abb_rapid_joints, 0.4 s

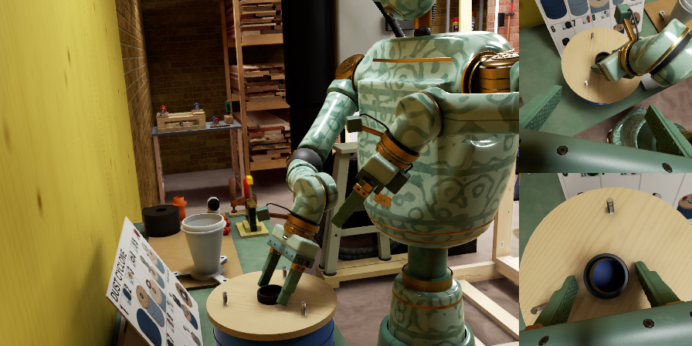R joints 48 -9 -68 71 43 -103 99, 492 94 971, 50 0 -87, 0 -100 0, 75. L joints 85 77 -88 135 95 -60 25, 390 213 1153, 38 -47 -80, -78 -62 -1, 110. Torso joints 463. Base. Camera 880 913 1436, -40 -88 -24, -90 43 -6
T_ROB_R: MoveAbsJ [48.3,-9.2,-68.3,70.5,43.4,-102.7,99.3], vmax, fine, tool0;
T_ROB_R: g_MoveTo 75.1;
T_ROB_L: MoveAbsJ [85.2,76.9,-87.7,135.0,95.5,-59.7,24.8], vmax, fine, tool0;
T_ROB_L: g_MoveTo 110.0;
Set_torso [463.0];
Set_base [0.0,0.0,0.0];

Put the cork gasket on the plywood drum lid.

T_ROB_R: MoveAbsJ [48.5,-9.2,-67.2,72.0,44.4,-105.1,99.7], vmax, fine, tool0;
Set_base [0.0,0.2,0.0];
